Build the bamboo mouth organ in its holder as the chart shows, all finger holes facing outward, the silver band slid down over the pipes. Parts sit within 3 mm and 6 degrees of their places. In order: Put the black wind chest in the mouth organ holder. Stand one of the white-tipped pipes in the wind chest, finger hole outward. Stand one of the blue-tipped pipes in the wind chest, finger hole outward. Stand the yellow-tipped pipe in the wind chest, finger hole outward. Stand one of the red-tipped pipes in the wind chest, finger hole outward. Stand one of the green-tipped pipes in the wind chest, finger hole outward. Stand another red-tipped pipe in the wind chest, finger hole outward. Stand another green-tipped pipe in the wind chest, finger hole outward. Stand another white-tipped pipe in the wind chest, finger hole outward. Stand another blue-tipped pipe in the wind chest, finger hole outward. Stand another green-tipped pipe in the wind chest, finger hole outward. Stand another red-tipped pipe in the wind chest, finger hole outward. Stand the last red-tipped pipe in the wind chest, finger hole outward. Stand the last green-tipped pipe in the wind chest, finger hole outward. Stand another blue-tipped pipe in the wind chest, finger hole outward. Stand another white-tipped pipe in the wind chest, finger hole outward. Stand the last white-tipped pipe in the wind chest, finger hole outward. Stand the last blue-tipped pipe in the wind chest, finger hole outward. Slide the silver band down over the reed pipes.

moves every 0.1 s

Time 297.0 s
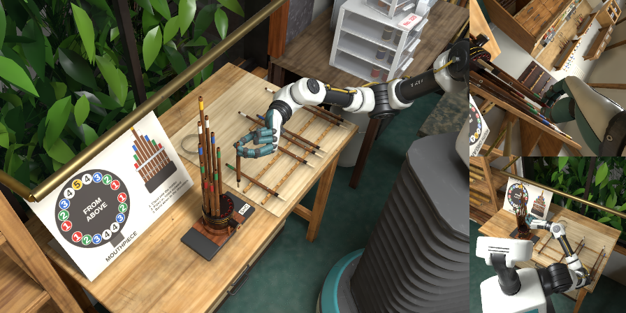C550 R503712439409496459541501409004t515537625i524556625m506556626r490543556l478542551e611729501

hold
R497501495500503502500
R492505491500505503500
R490507489500506504500
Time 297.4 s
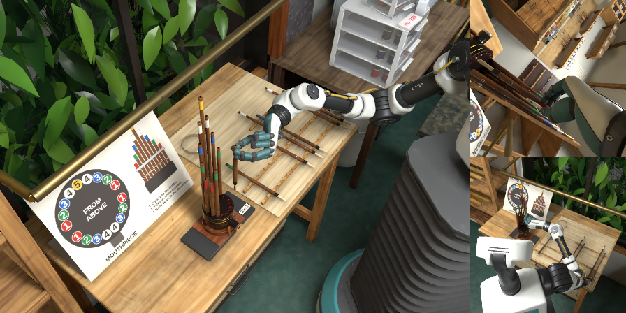C550 R500713437407493463537502407004t515537625i524556625m506556626r490543556l478542551e611731497

R489506489500506504500
R490505492500505502500
R491503495
R494502497t500515495m500492496
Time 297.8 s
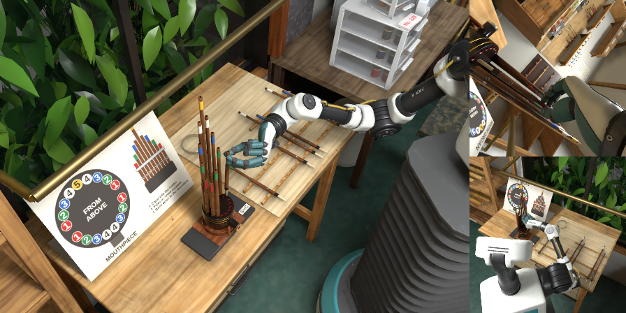C550 R496716434406490469531502405004t515537625i524556625m506556626r490543556l478542551e610734488

R497501498
hold
hold
R501498499
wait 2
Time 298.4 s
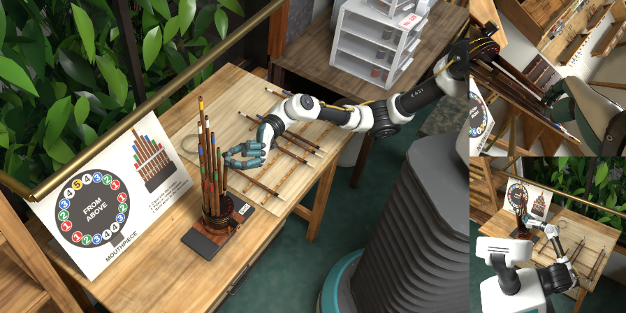C550 R495716434406491469531502405004t515537625i524556625m507556626r490543556l478542551e610734487

R501499499499499501500
R501501500498498501500
R501502500
R501502500
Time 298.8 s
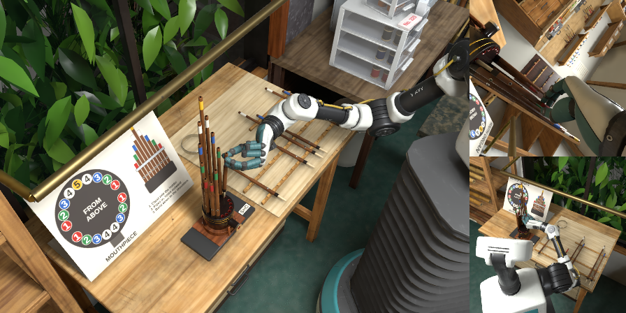C550 R495717434406489467533501406004t515537625i524556625m507556626r490543556l478542551e609734488

R501501499
hold
hold
hold
R501501499
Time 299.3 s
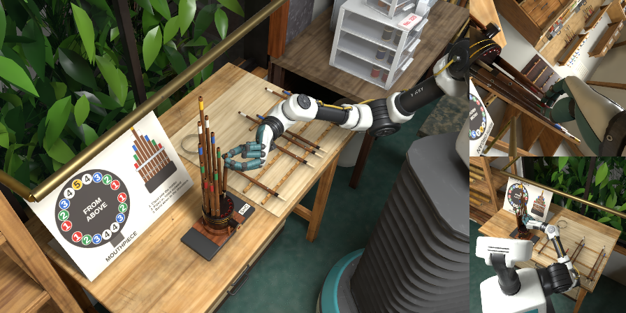C550 R495718434406489467533501406004t515537625i524556625m507556626r490543556l478542551e609734488

R501504499
R501505498
R500505498
R499506498
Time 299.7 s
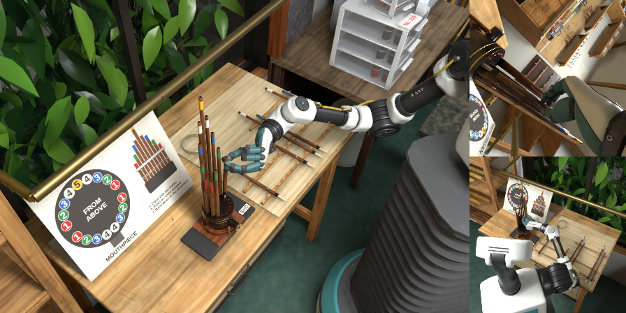C550 R495721434406489467533501406004t515537625i524556625m507556626r490543556l478542551e610734488

R498506499501500498500
R499506499
R500506498
hold
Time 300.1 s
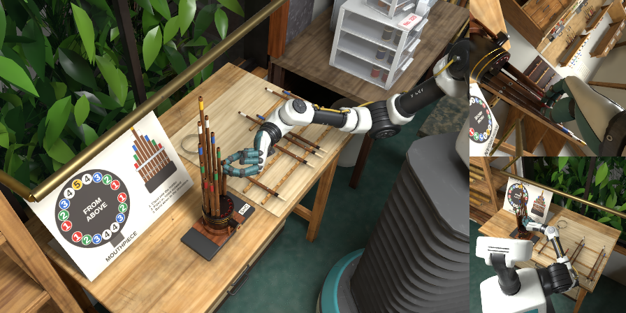C550 R494724434406491467533501406004t515537625i524556625m507556626r490543556l478542551e609734487

R501500499t502515495
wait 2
Rt500508498i499497499m499496498
Rt499500500i499500500m500499500
Rt500498500i500502500m500502500
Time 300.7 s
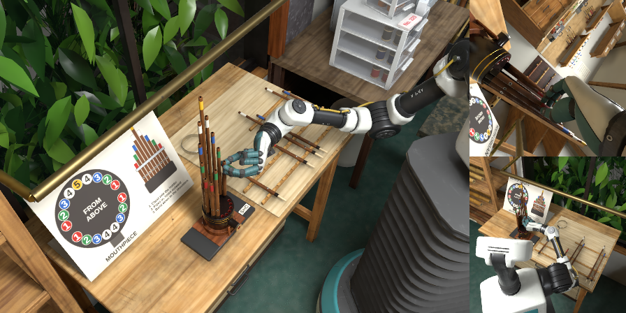C550 R494724434406491467533501406006t515536625i524556625m506556626r490543556l478542551e609734487

Rt500496500i500504500m500504500
Ri501504500m500505500
Rm500504500
Ri500501500r500499502l500500503
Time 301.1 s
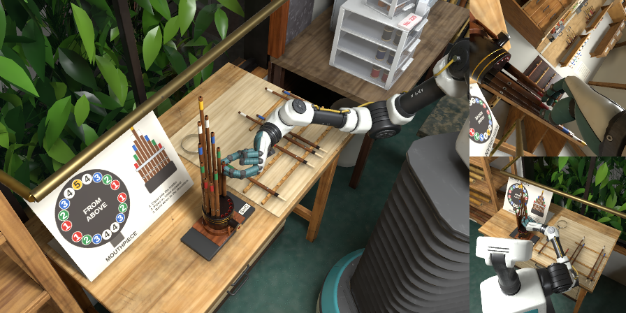C550 R494724434406491467533501406014t515532625i524560625m506561626r490543556l478542551e609734487

Rt500500499r500498506l501498505
Rr500498504l501497505
Rr500499506l501498504
Rr500499505l500500503
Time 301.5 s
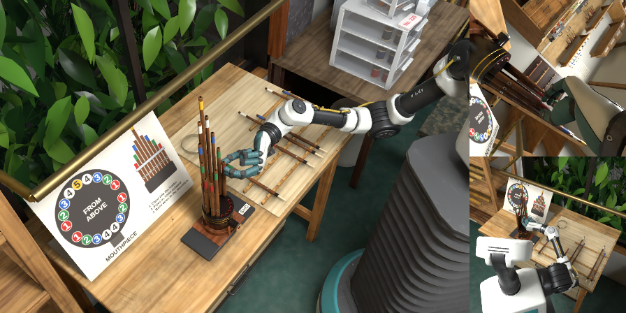C550 R494724434406491467533501406014t515532624i524561625m506562626r490541561l479539556e609734487

hold
Rr500500502l500500502
R507499501r500500501
R519500505
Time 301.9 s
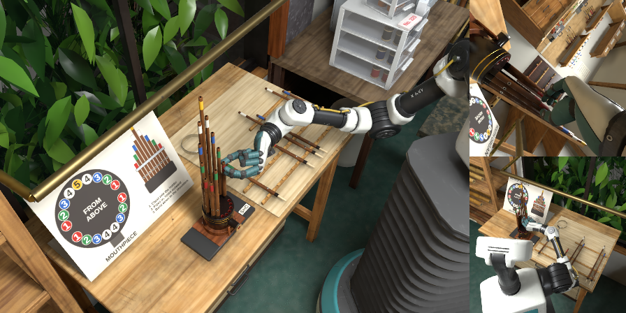C550 R494724434406491467533501406014t515532624i524561625m506562626r490540565l478540559e610734487

R524505513500501496500
R519513521500502490500
R511518525500503484500
R505519528500505480500
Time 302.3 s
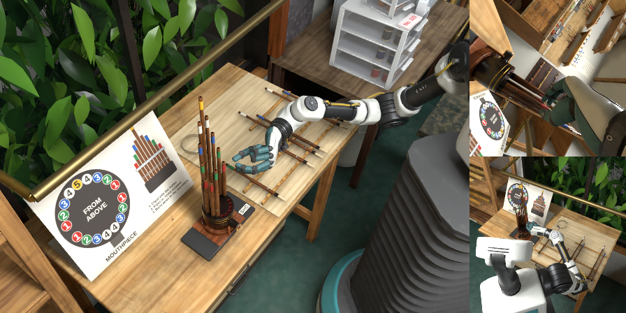C550 R502730442405504470530497405014t515532624i524561625m506562626r490540566l478539559e618733497

R502517529500506477500
R502515528500506477500
R503513527501507477500
R503511526501507477500
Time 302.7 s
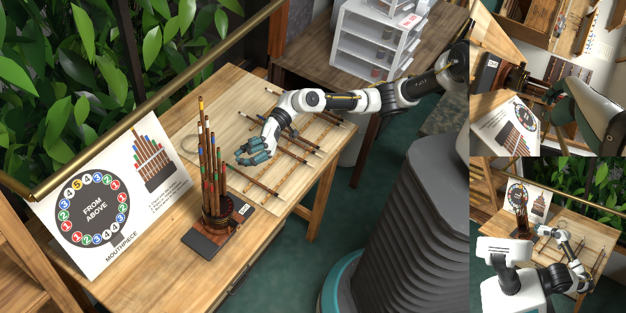C550 R503739455409536478519489403014t515532624i524561625m506562626r490540566l478539559e619729505

R504509525501508478500
R505509525502509478500
R506508523502510478500
R507506522502511478500
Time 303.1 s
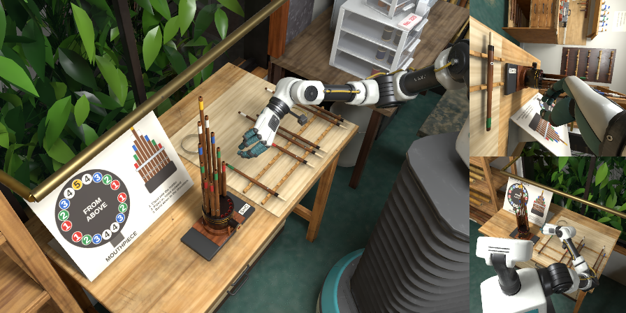C550 R505744467424564489503487401014t515532624i524561625m506562626r490540566l478539559e617725509

R509506521502512478500
R510505521502512479500
R512505520502512480500
R513505520502513480500
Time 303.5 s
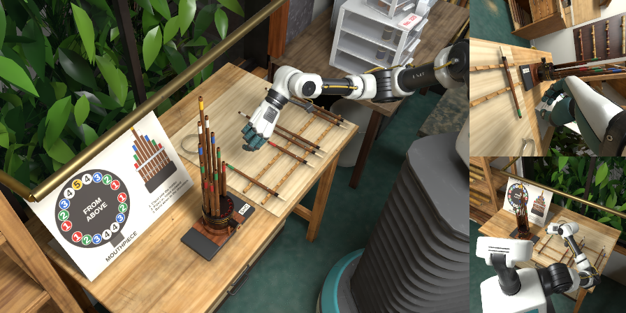C550 R510748477446584503483492402014t515532624i524561625m506562626r490540566l478539559e615723512

R514505519503513480500
R514504518503514481500
R516504518503514481500
R517505519503515481500
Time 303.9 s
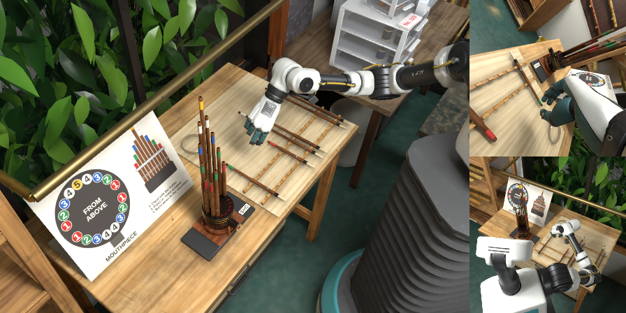C550 R517752486474596514462504407014t515532624i524561625m506562626r490540566l478539559e613721513

R517507519504515481500
R518510520504515481500
R518514519504514482500
R518518521504514484500
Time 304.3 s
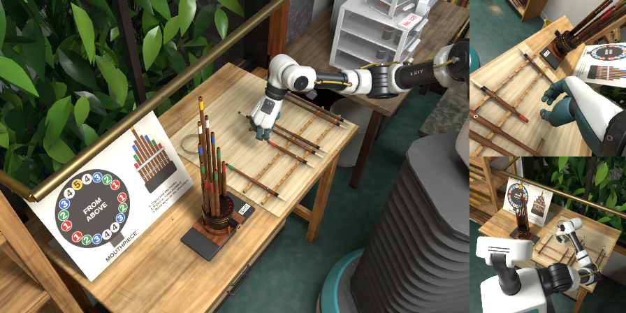C550 R526757495505598522447521418014t515532624i524561625m506562626r490540566l478539559e611720513

R514520517503510488500
R509519510502505494500
R504514503
R502509501
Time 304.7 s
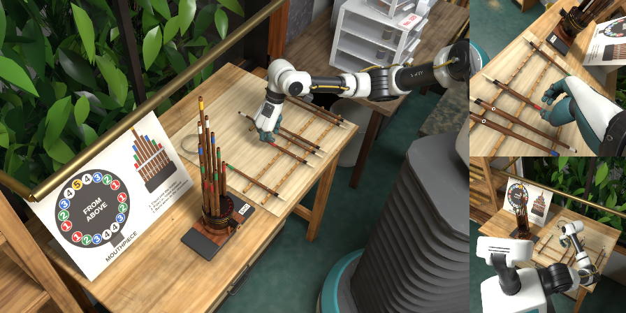C550 R530765500518596523442529424014t515532624i524561625m506562626r490540566l478539559e612722511

R501503500500500500500
hold
hold
R500506500
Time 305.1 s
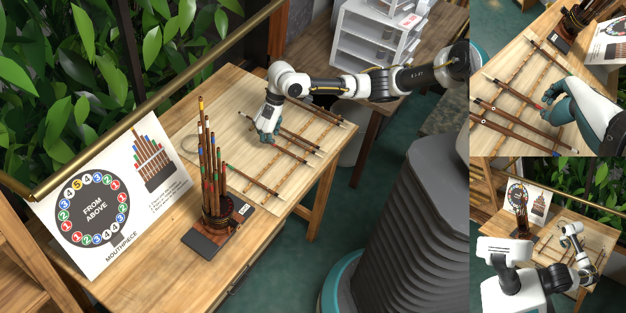C550 R530766500518596523442529424014t515532624i524561625m506562626r490540566l478539559e612722511

R500513501
R501516501
R502516501501501501500
R502514501
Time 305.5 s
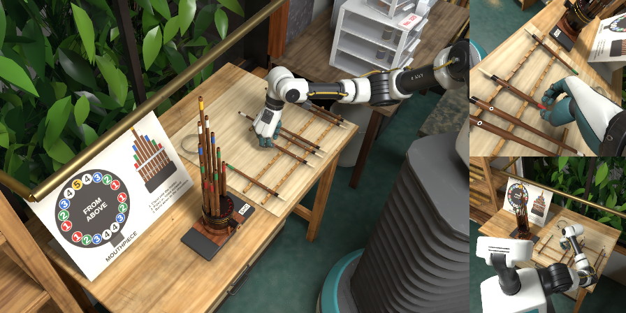C550 R530773501518596523441529425014t515532624i524561625m506562626r490540566l478539559e613724509

R502511501500500500500
R501506500
R501503500
hold
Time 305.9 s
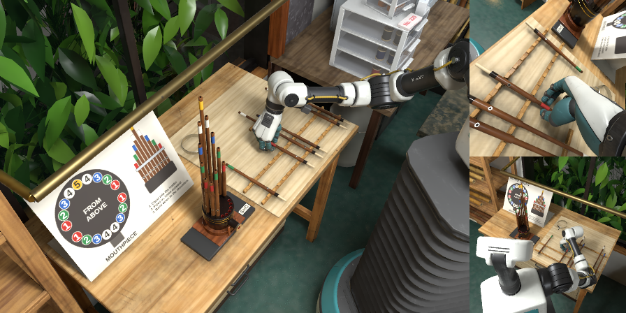C550 R531777501518596523441529425014t515532624i524561625m506562626r490540566l478539559e613725508

hold
R501498499
hold
Rt500504500i500496500m500494499
hold
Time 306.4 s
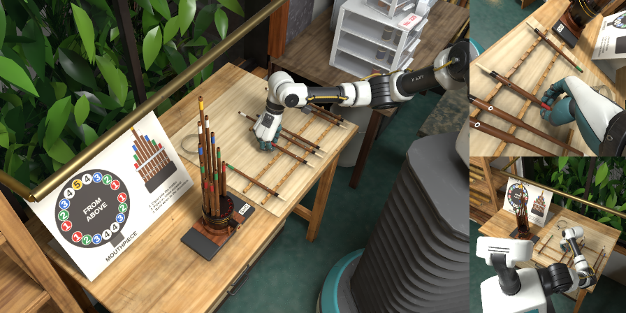C550 R531777501518596523441529425010t515534624i524559625m507559625r490540566l478539559e614725508

Rt500504500i500496500m500494499
Ri500495500m500495500
Rt500499500m500501500
Rt501503499i499499499m500499499
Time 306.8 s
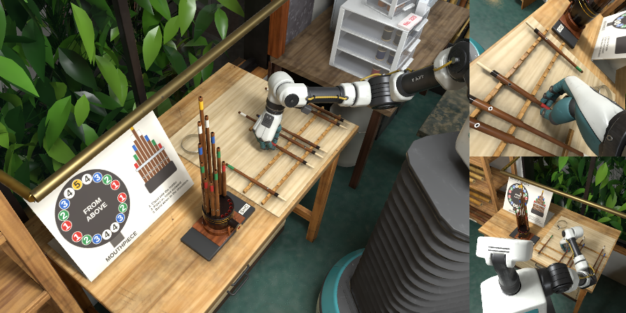C550 R531777501518596523441529425007t515534625i524556626m507556626r490540566l478539559e614725508

Rt501509497i499498498m499497498r500500499l501500499
Rt502514496i499496498m499494498r500500497l501500497
Rt501514495i499494498m499494497
Rt501513496r500500497
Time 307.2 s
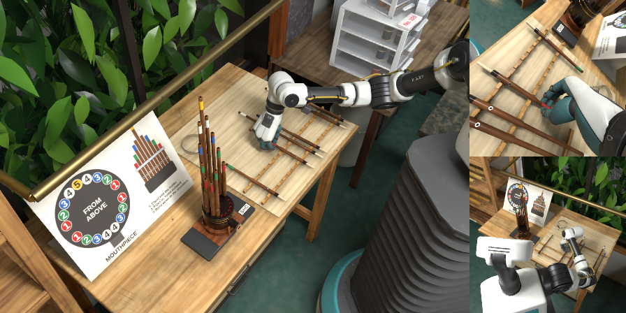C550 R531777501518596523441529425005t515536624i524556625m506556625r490540563l479539557e614725508

Rr500500497l500500498
Rl501500498
Rr500500497l501501498
R501496499r500500497l500501498
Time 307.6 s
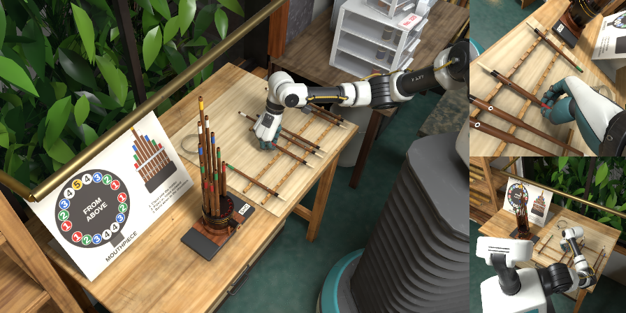C550 R531777501518596523441529425005t515536624i524556625m506556625r490540560l479540554e614725508

R501486499
R500475499r500501498l500500498
R497468497500500503500
R493466494500499506500
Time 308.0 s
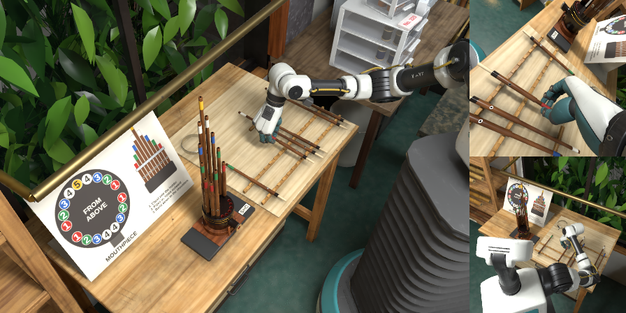C550 R530767501515596523440528425005t515536624i524556625m506555625r490541558l479540552e614723511

R488467488501498512500r499501499l500501499
R482468484501497518500
R482471483502496521500
R483473483502495522500r500501499l500501499
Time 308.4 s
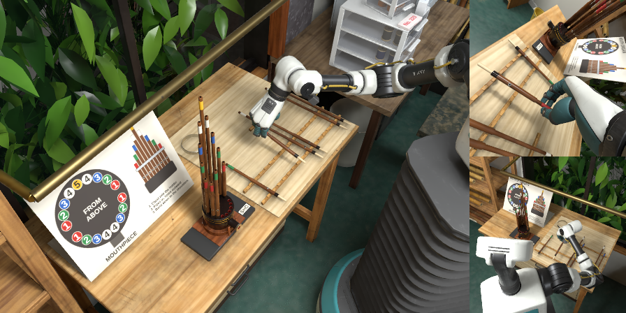C550 R522754495489596526439514422005t515536624i524556625m506555625r490541557l478541551e616721515

R486474483502495523500
R488476484503495523500
R491476484503495523500
R493476484503495522500
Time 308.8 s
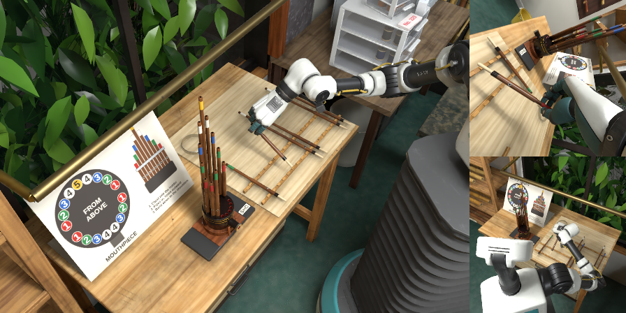C550 R515744488456586527443497418005t515536624i524556625m506555625r490542556l478542551e622722516

R495476485504494522500
R496478485505493522500
R498479486506494521500
R499481487505495519500
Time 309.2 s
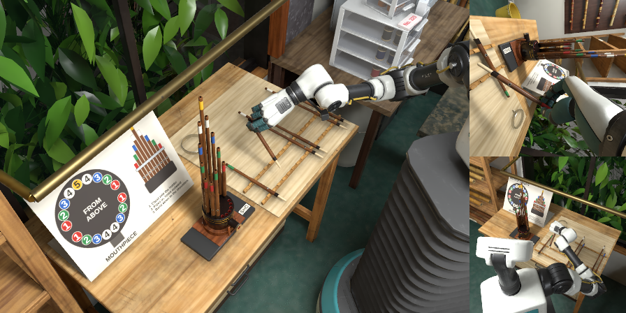C550 R513734483430566527453487413005t515536624i524556625m506555625r490542556l478542551e628724515

R500484489504496514500
R500489493503497509500
R500494496502498505500
hold
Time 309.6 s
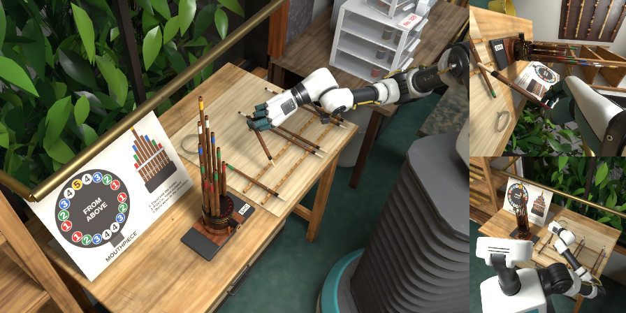C550 R513730480422556527458485410005t515536624i524556625m506555625r490542556l478542551e631726514

hold
Rt500512496r500501500
hold
R500499498
R499500498
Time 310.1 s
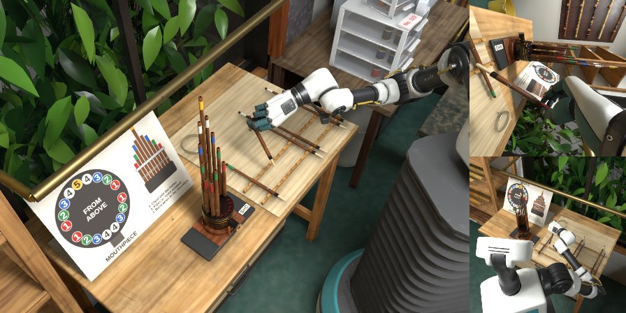C550 R513730480422556527458485410005t514536624i524556625m506556625r490543556l478542551e631726513

hold
hold
hold
B499500505
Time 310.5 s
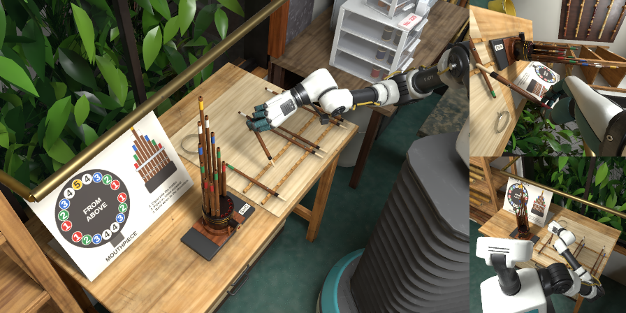C550 R512731480422556527458485410005t514536624i524556625m506556625r490543556l478542551e631726513

B496498518
B493497536
B490496551
B488495559
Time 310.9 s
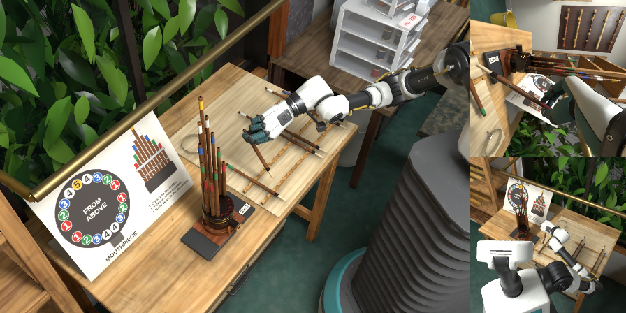C550 R509731465419556517469485406005t514536624i524556625m506556625r490543556l478542551e625726512

B488494559
B490495552
B492497538
B496498521
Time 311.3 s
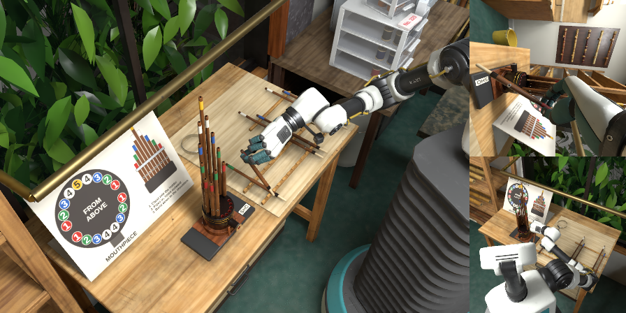C550 R508731448418556506482485403005t514536624i524556625m506556625r490543556l478542551e615726509

hold
hold
hold
hold
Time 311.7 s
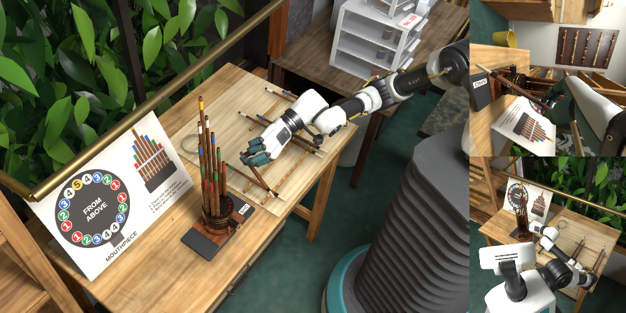C550 R507731447418556506483485403005t514536624i524556625m506556625r490543556l478542551e614727509

hold
R501495495501499504500
R501491491503497508500i498493497
R502487486504496513500
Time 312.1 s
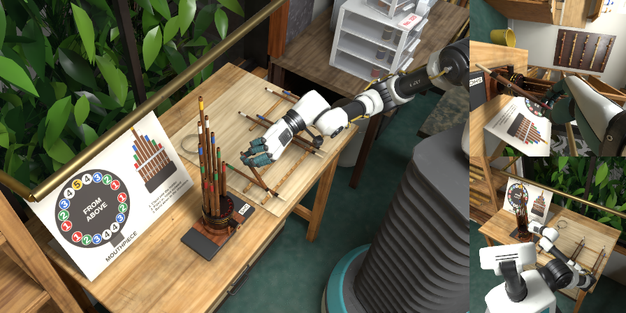C550 R507728445413550505487486402004t514536624i523555625m506556625r490543556l478542551e615728507

R502484483505495516500
R503482481506495518500
R504480481507496519500
R505478481506496520500
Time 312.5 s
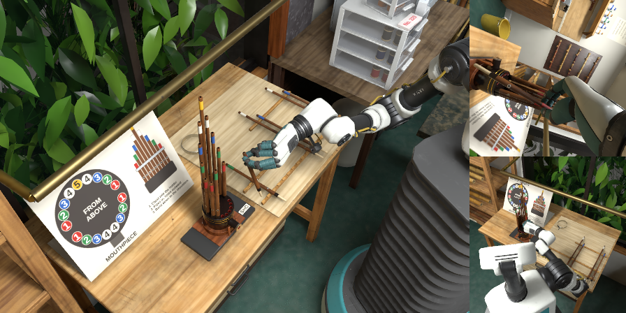C550 R508720437403525502496493400004t514536624i523555625m506556625r490543556l478542551e619735497

R504477482506496521500
R502479485505497519500
R499481487504498516500
R495490491503499510500
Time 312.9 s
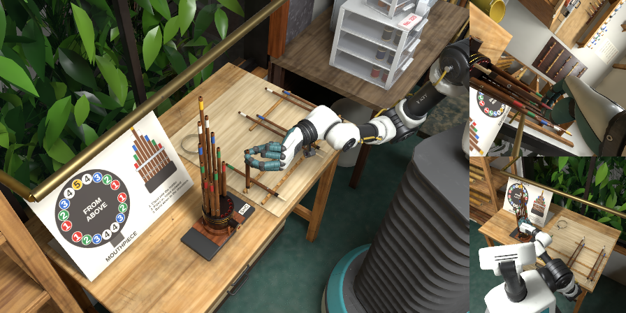C550 R508711431400500499501499400004t514536624i523555625m506556625r490543556l478542551e622739487

R493498495502500505500
R495502498
R497501499500499501500
hold
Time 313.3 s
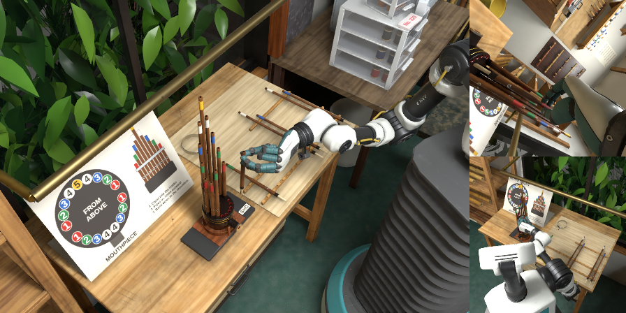C550 R506712431400496499501500400004t514536624i523555625m506556625r490543556l478542551e621740485

hold
hold
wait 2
R496502498499504500500i499495498
R492505496499507501500
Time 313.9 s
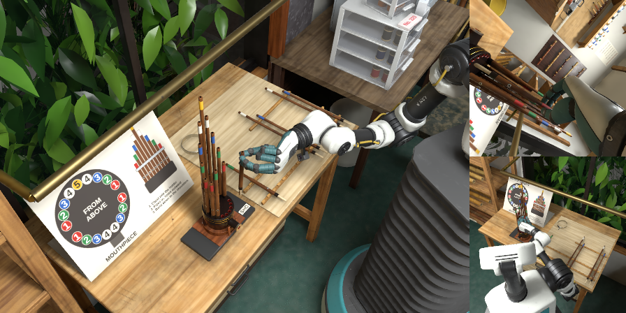C550 R505713431400496502498499400004t514536624i523555625m506556625r490543556l478542551e621740484

R489506494499508501500
R488506495499507501500
R489505497499504501500
R491504499
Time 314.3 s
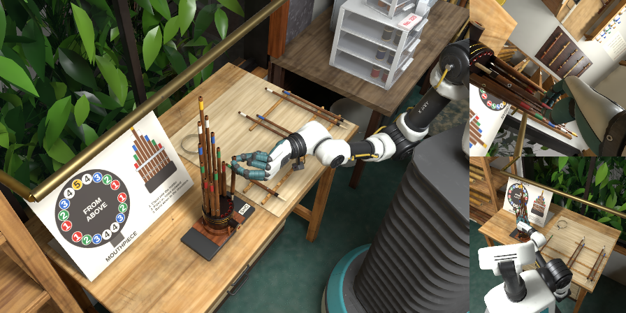C550 R500715429401495510490498401005t514536624i523555625m506556625r490543556l478542551e621742473

R494502500
R497500500
hold
hold
hold
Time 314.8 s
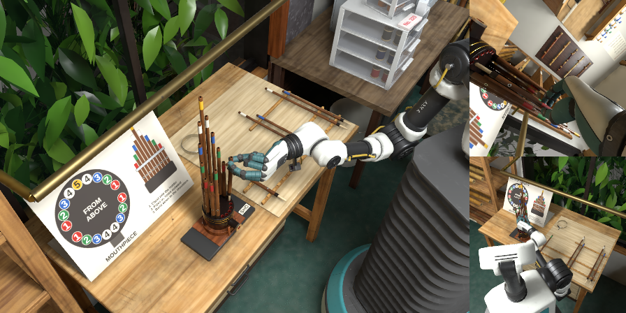C550 R498716430401495510490498401005t514536624i523555625m506556625r490543556l478542551e619742473

hold
hold
R501498499
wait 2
R500500499500503499500
R500501499501506499500
R500502498
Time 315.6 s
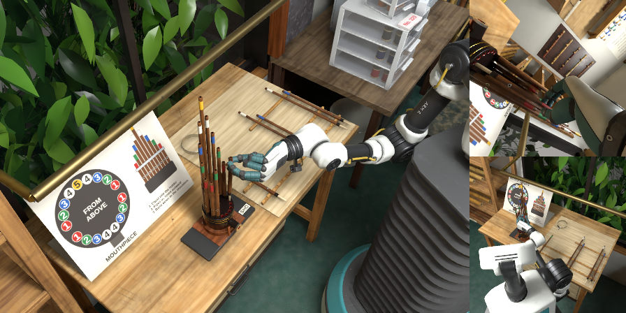C550 R498717430401496514486498401005t514536624i523555625m506556625r490543556l478542551e620742470

R500502498
hold
hold
hold
